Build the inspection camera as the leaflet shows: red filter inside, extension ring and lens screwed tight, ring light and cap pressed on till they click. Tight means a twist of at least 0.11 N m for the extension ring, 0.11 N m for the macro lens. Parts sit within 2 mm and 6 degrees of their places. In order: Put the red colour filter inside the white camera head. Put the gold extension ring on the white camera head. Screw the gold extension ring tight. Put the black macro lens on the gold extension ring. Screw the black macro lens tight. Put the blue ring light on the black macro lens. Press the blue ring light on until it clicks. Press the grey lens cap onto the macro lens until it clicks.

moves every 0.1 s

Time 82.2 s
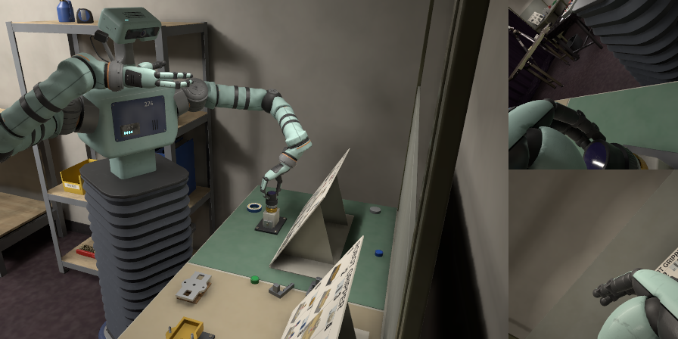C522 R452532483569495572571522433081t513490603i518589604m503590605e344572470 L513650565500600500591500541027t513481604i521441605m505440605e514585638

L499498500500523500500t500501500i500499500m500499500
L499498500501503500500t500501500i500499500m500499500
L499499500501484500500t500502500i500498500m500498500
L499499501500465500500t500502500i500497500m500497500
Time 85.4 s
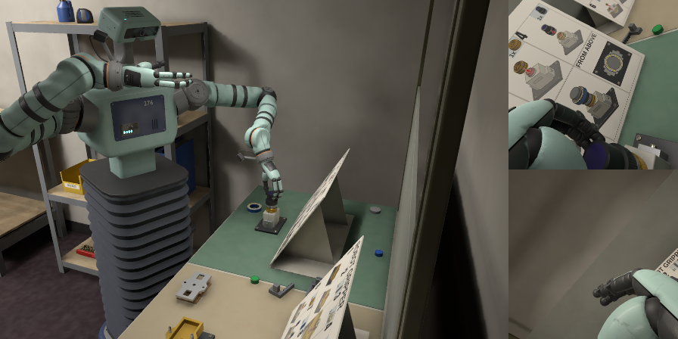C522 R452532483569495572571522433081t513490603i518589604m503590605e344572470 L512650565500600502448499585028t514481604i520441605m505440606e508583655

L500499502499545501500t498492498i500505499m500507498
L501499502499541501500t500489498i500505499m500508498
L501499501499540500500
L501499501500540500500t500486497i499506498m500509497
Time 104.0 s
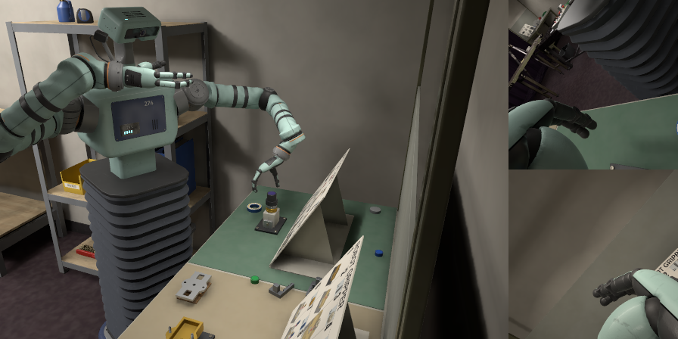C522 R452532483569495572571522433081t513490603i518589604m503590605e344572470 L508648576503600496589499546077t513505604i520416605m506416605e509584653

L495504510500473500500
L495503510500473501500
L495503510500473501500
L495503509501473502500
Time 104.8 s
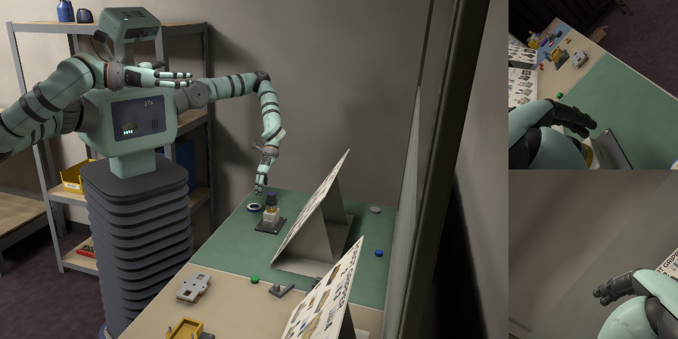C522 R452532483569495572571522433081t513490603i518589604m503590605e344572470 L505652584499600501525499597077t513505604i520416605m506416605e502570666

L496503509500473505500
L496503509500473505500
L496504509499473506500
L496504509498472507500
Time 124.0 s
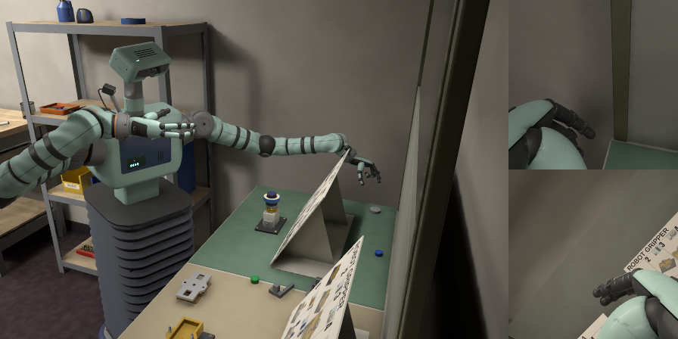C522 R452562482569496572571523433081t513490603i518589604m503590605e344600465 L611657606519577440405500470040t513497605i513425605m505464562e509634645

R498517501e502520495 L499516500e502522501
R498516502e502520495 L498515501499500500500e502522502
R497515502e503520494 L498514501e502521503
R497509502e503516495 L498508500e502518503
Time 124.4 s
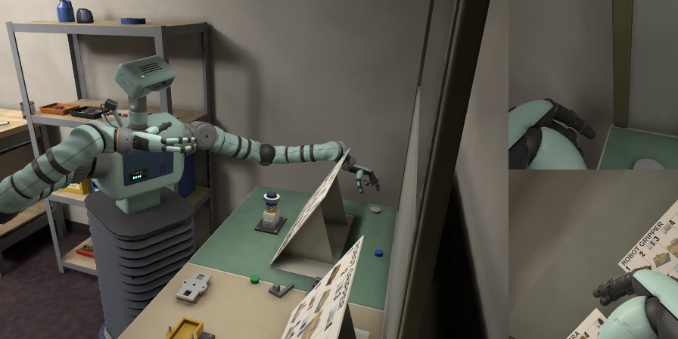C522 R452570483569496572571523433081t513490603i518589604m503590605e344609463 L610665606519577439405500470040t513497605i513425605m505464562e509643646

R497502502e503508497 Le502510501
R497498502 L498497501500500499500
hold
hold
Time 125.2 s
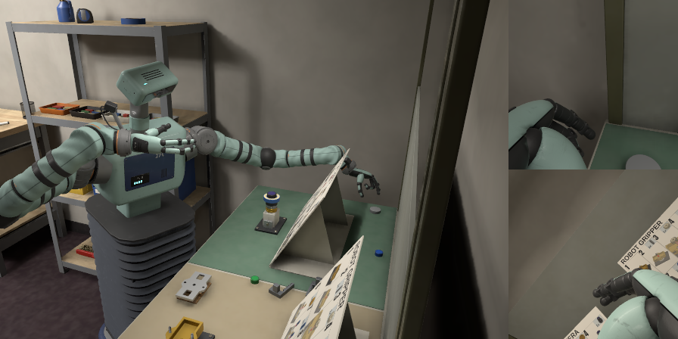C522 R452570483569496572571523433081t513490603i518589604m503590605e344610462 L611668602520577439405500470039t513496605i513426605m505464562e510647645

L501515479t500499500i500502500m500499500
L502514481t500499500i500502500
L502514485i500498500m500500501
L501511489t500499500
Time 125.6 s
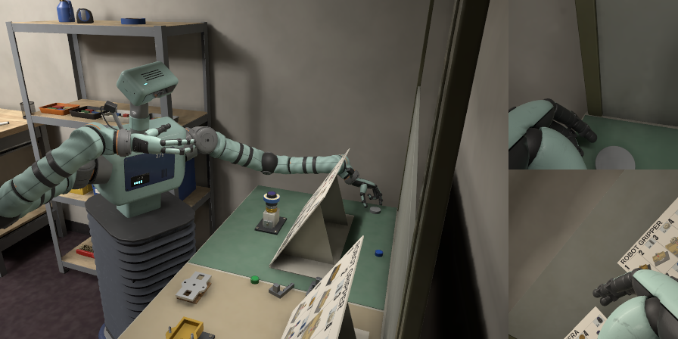C522 R452570483569496572571523433081t513490603i518589604m503590605e344610462 L613675594520577439405500470035t513494605i513430605m505463562e511650638

L501507493
L500504496i500499500
L499502497
hold
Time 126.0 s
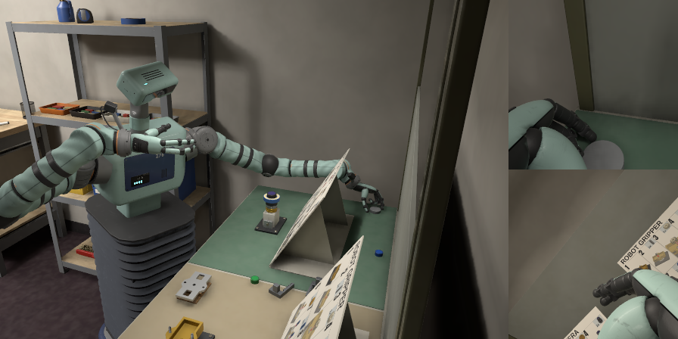C522 R452570483569496572571523433081t513490603i518589604m503590605e344610462 L613678592520577439405500470034t513493605i513429605m505463562e512650635

hold
Lt500498500i500503500
Lt500493500i500505500
Lt500495500i500505500
Li500505500
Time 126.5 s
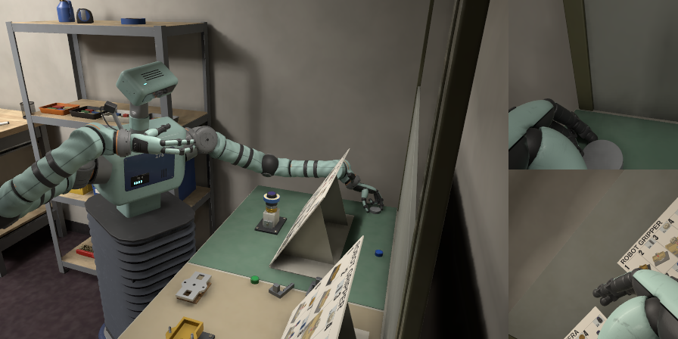C522 R452570483569496572571523433081t513490603i518589604m503590605e344610462 L613678592520577439405500470029t513490605i513433605m505463562e512650635

Lt499496500i500505500
hold
Lt499496500
Lt499496500
Lt499495499
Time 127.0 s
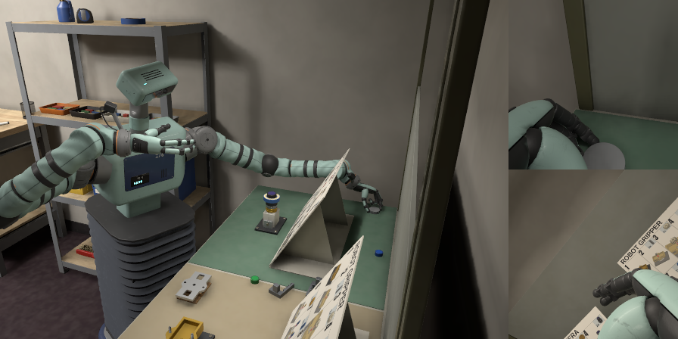C522 R452570483569496572571523433081t513490603i518589604m503590605e344610462 L613678592520577439405500470026t514489605i513437605m505463562e512650635

Li500505499m500500499
Lt500490498i501511498m500500497
Lt500491499
L499498501t500495499i501505499m500500497
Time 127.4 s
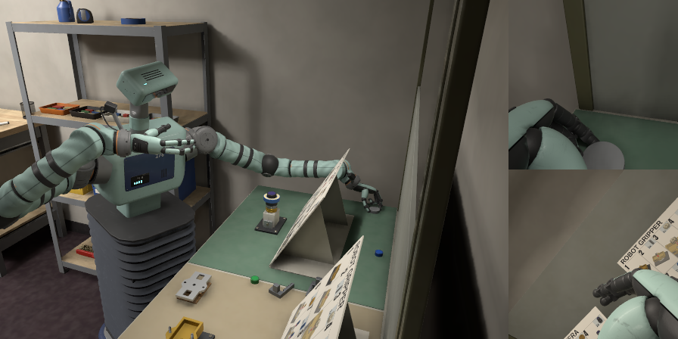C522 R452570483569496572571523433081t513490603i518589604m503590605e344610462 L613678592520577439405500470023t514487604i513439605m505463560e512650635

L499491502m500500497
L497483504
L493479512m500500497
L489479521
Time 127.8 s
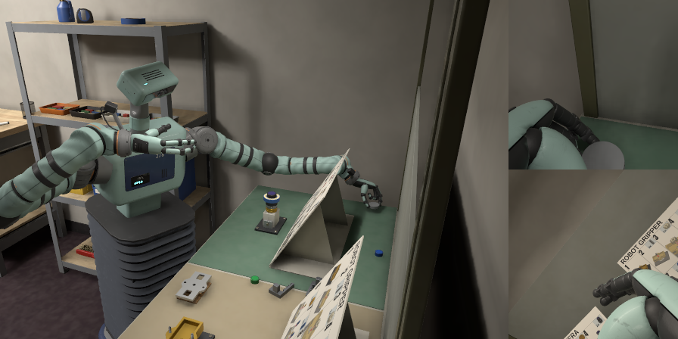C522 R452570483569496572571523433081t513490603i518589604m503590605e344610462 L612673594520577439405500469024t514487604i513439605m505463557e511649639

L488481525t500494500
L488484524t500492499i500506499m500499498
L489488521t500491499i500508499
L492492516t500490499i500509499m500499498
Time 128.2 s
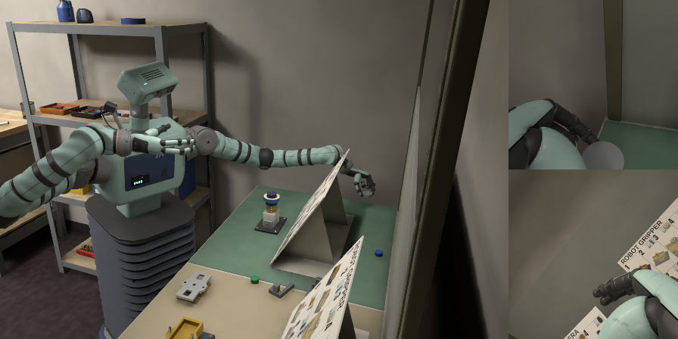C522 R452570483569496572571523433081t513490603i518589604m503590605e344610462 L607666605520577439405501469024t513487604i513439605m505462554e507648649

L495495508t500491499i501508499
Lt500495500i501505500
Lt500496500i501505499
Lm500501501
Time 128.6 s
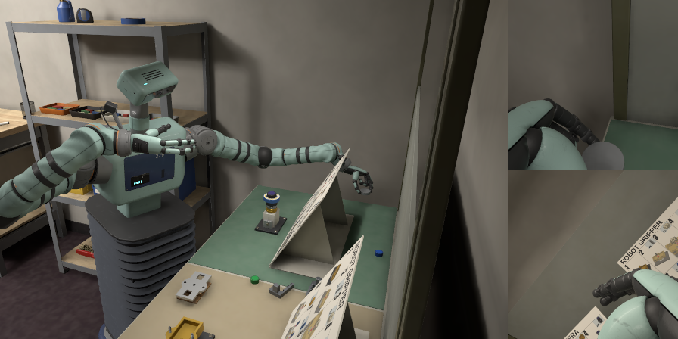C522 R452570483569496572571523433081t513490603i518589604m503590605e344610462 L607666606520577439405500470024t513487604i513439605m505462553e507647651

Li500504499
Lm500501502
L499498501t501494499m500500501
L499498502t501493499i501506499
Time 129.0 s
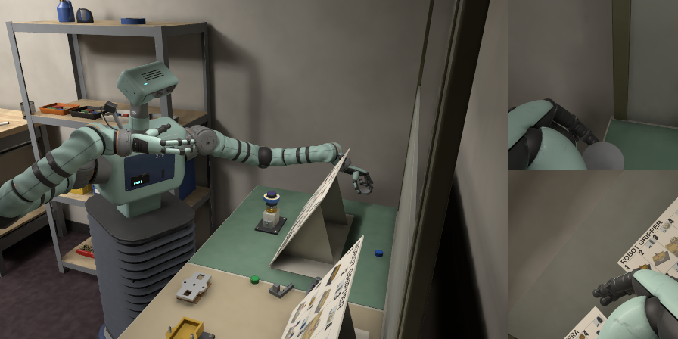C522 R452570483569496572571523433081t513490603i518589604m503590605e344610462 L607666607520577439405500470024t513487605i512439605m505463555e507647651

hold
hold
hold
R498497501 L498495500
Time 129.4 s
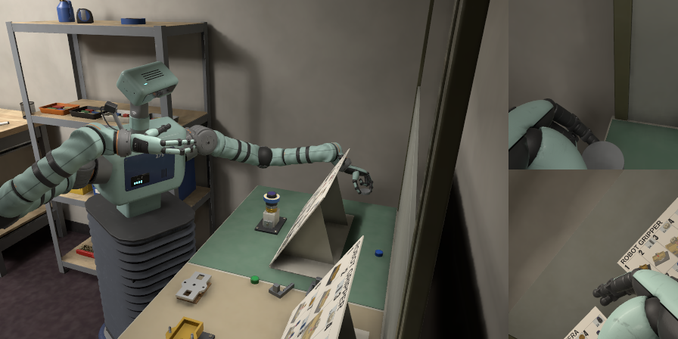C522 R452570483569496572571523433081t513490603i518589604m503590605e344610462 L607666607520577439405500470023t513487604i513438605m505463555e507647651

R497491502e500495501 L498490500499500500500e500492500
R497485502499500499500e499488503 L498484500e500485499
R496479502e499482505 L498478501e500479498
R496476501e501479505 L498475501e500477498
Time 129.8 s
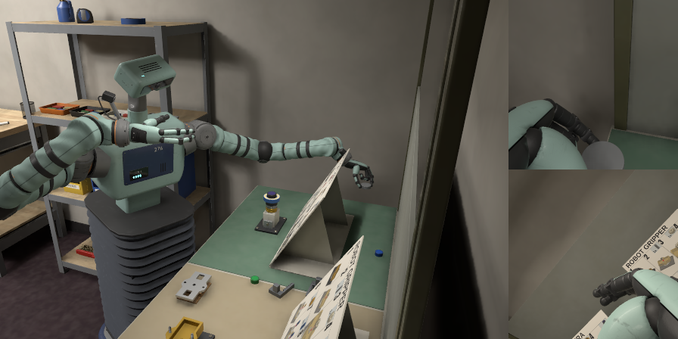C522 R451563484569496572571521433081t513490603i518589604m503590605e344605463 L607658607520576438405500470023t513487604i513438605m505463555e506641651

R498475501e502478504 L498474501500500499500e500477497
R499477500e501478505 L499476500e500478496
R499479499e500479505 L499478499e500477496
R499478499e500479505 L498478500e500477496
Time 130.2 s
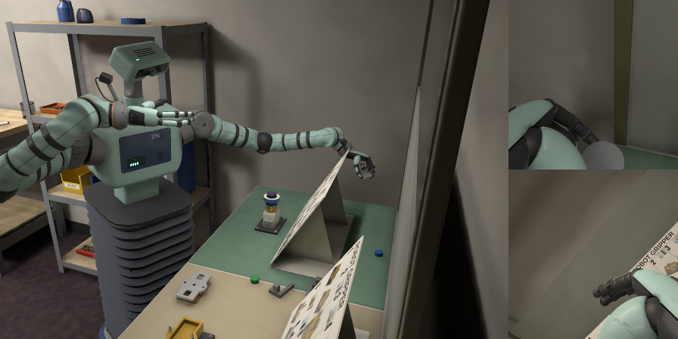C522 R451553484569496572571521433081t513490603i518589604m503590605e344595466 L607648607520576438405501470023t513487604i513438605m505463555e506631651

R498478500e500479505 L498476500e500477496
R498479500e500479504 L499477500e500477496
R499479500e501480504 L498479500e500478496
R499478499e501479504 L498477500e500478496
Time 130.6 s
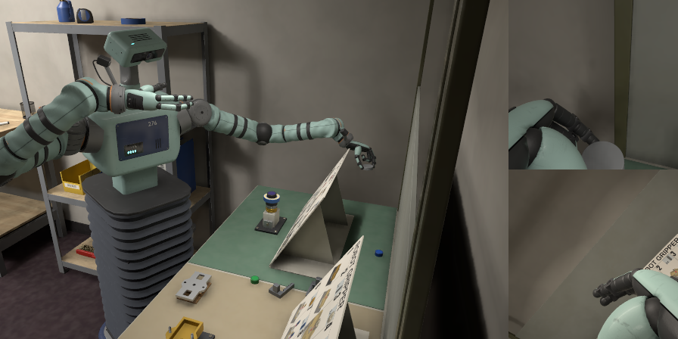C522 R451543484569496572571521433081t513490603i518589604m503590605e344585468 L606639607520576438405501470023t513487604i513438605m505463555e506621650

R499478499e500479504 L499477500e500477496
R498479500e500479503 L499478500e500477496
R498480500e500480503 L498479500e500478496
R499479499e501479503 L498478500e500477495
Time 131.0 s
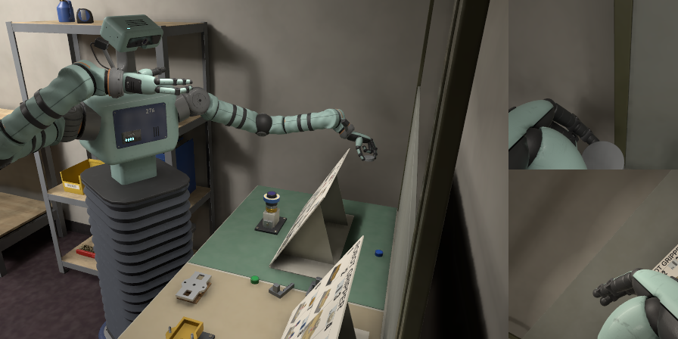C522 R451534484569496572571522433081t513490603i518589604m503590605e344576469 L607630607520576438405501470023t513487604i513438605m505463555e505611649

R499479499e501478503 L499478500e500477495
R499481499e500480503 L499481500501500501500e500478495
R499487499501500500500e499485502 L498486500e500482495
R499493499 Le499491496
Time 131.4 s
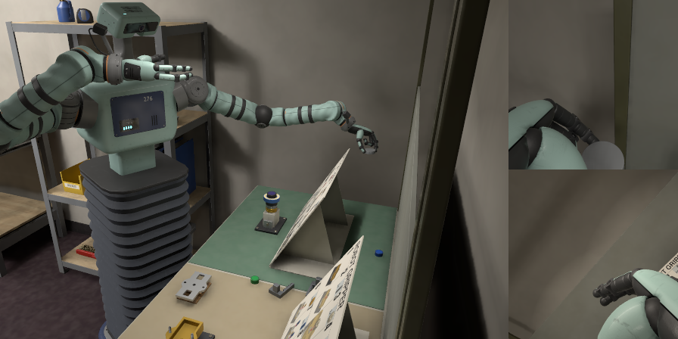C522 R452528483569495572571522433081t513490603i518589604m503590605e343567470 L607623607519577439405500470023t513487604i513438605m505463555e505602647

hold
hold
R498498501
L499496500
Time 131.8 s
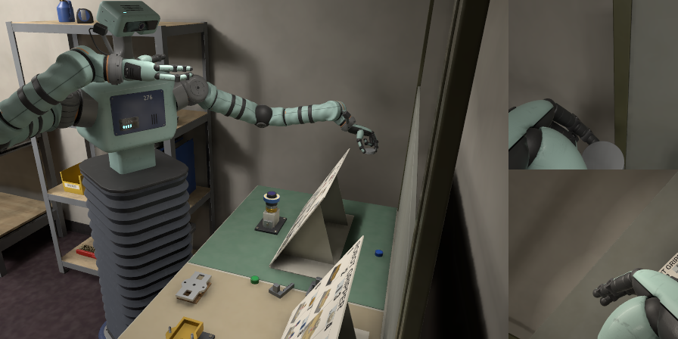C522 R452528483569495572571522433081t513490603i518589604m503590605e343567471 L607624607519577439405500470023t513487604i513438605m505463555e505601647

hold
L492497499
L482500497500502500500
L470502496499503500500
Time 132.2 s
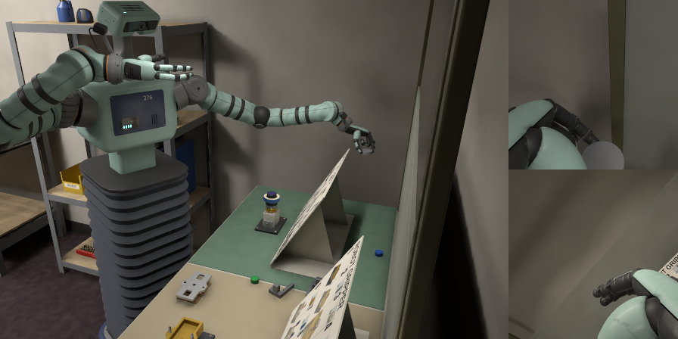C522 R452528483569495572571522433081t513490603i518589604m503590605e343567471 L602624606518577439404500471023t514487604i513438605m505463555e503603649

L459503497499503500500t500492499i501508499
L450504499500503500500t500491499i501510498m500500499
L445504500500503500500t500489499i501511498m500499498
L443505499499503500500t501488499i501512498
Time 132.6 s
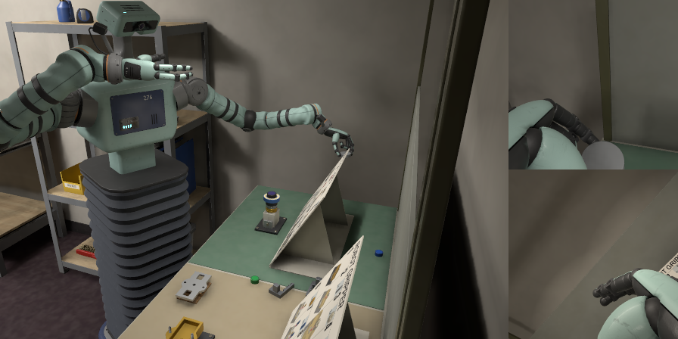C522 R452528483569495572571522433081t513490603i518589604m503590605e343567471 L580627605517577438403501474023t513486604i513439605m505462554e491611664

L444506497t501486498i501513497
L445507492500502501500t501487498
L447509486t500490498i501510498
L448510482t500492499i501507499
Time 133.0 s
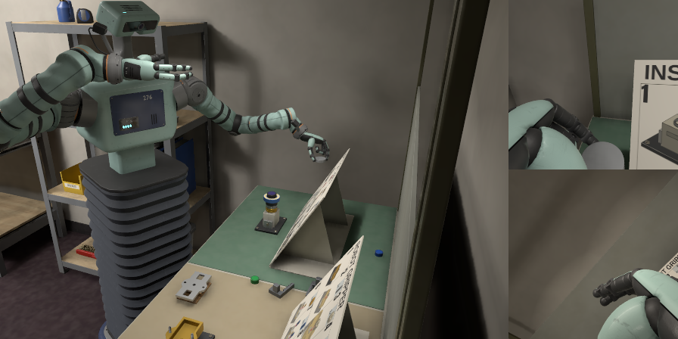C522 R452528483569495572571522433081t513490603i518589604m503590605e343567471 L557631601516577438403501476023t513487605i512439605m505462553e477618672

L448511478499501500500t500494499i501506499
L449511475m500501501
L450511474i501506499
L450511473t500492499i501507499
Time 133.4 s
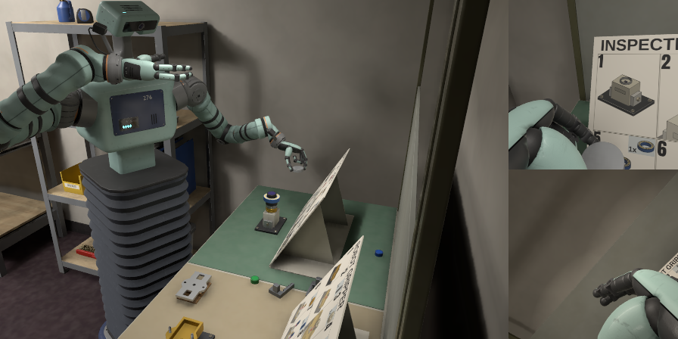C522 R452528483569495572571522433081t513490603i518589604m503590605e343567471 L535636590516576437403501476023t513487604i512439605m506463554e465628670

L450511472t500489499i501510498
L453509473t501488499i502511498m500499499
L458506476500499500500
L464505481t500490498i501510498e480514483
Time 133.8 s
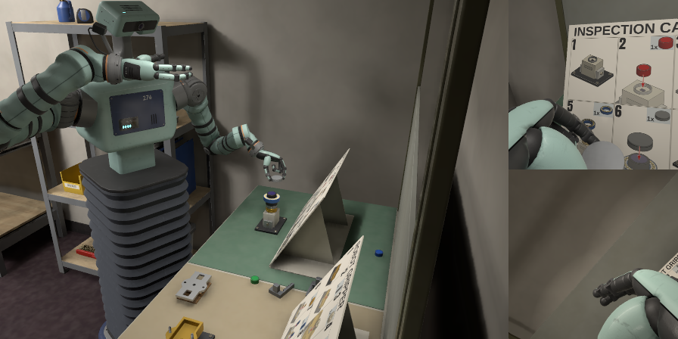C522 R452528483569495572571522433081t513490603i518589604m503590605e343567471 L516641579517576438403501475023t513486605i513439605m505462553e454637661

L472503486500500501500t500495499i500505499e486509488
L482502491t500496499i500504499m500501502e491506492
Lm500501503
L499499500
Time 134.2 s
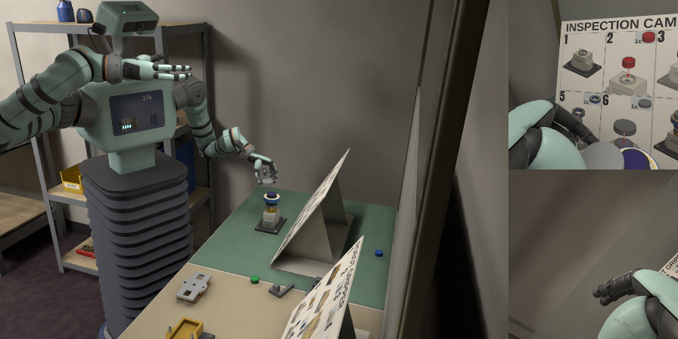C522 R451528483569495572571522433081t513490603i518589604m503590605e343567471 L510642575517577438403501475024t513487604i513439605m505463555e449640657

Lt501493499i501506499
hold
R499499501 Lm500500499
Lt500494500
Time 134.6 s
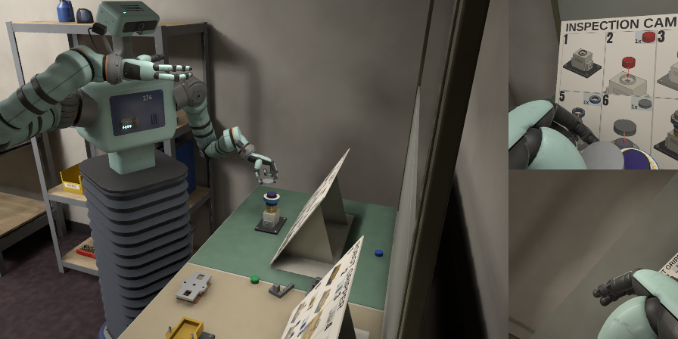C522 R452528483569495572571522433081t513490603i518589604m503590605e343567471 L510642575516577438403500475023t514487604i513439605m505463555e449640657

L500500501
hold
hold
hold
L502501494496500500500
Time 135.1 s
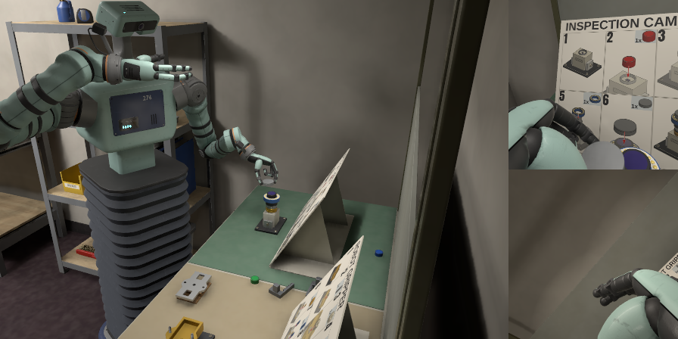C522 R452528483569495572571522433081t513490603i518589604m503590605e343567470 L510642575516577438403500475023t513487605i513439605m505463555e449640658

L504504488493500500500
L505505486492500499500
L504505487493500499500
L503504490494500499500t500493499i500507499
